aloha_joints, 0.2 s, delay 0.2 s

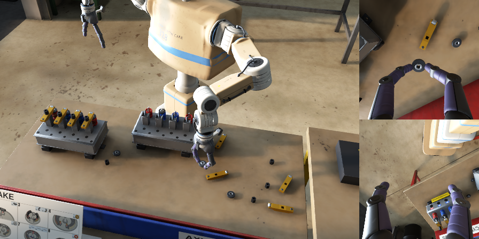R joints 143 43 -116 118 -84 37 69, 324 -305 300, 0 0 -100, 0 100 0, 126, tips 0 -74 146, 0 74 147. L joints 108 57 -119 87 -76 9 25, 399 462 108, 1 1 -100, 6 100 1, 25, tips 0 20 146, 0 -21 146. Torso joints 505. Base. Camera 1079 1000 1142, -52 -51 -68, -70 71 1
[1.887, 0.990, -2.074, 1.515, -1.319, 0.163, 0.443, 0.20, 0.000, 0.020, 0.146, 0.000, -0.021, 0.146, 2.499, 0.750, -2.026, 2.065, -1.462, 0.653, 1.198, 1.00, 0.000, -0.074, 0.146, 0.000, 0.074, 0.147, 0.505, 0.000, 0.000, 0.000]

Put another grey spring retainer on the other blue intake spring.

[2.122, 0.924, -2.154, 1.897, -1.334, 0.246, 0.847, 0.07, 0.000, 0.006, 0.140, 0.000, 0.001, 0.137, 2.497, 0.752, -2.027, 2.068, -1.459, 0.650, 1.201, 1.00, 0.000, -0.074, 0.146, 0.000, 0.074, 0.147, 0.505, 0.000, 0.000, 0.000]
